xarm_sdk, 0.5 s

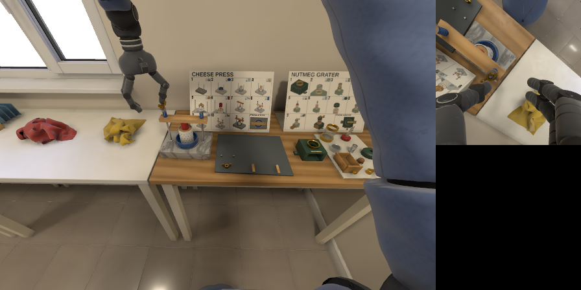R 723 188 1058, 0 0 -100, -44 90 0, 69, tips 0 -45 176, 15 47 178, -15 47 178. Base. Head -6 42. Camera 140 -9 1350, 73 -8 -68, -11 -99 0
arm.set_servo_cartesian([722.7, 188.5, 1058.2, -179.9, -0.2, -153.6])
arm.set_gripper_position(384)
arm.move_thumb(0.0, -44.5, 176.2)
arm.move_index(15.2, 46.9, 177.9)
arm.move_middle(-15.2, 46.8, 178.2)
base.move(0.0, 0.0, 0.0)
head.move(-6.0, 42.3)

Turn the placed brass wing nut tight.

arm.set_servo_cartesian([687.8, 170.4, 1058.1, -180.0, -0.1, -153.6])
arm.set_gripper_position(414)
arm.move_thumb(0.0, -50.1, 176.7)
arm.move_index(15.2, 46.8, 177.9)
arm.move_middle(-15.2, 46.2, 178.1)
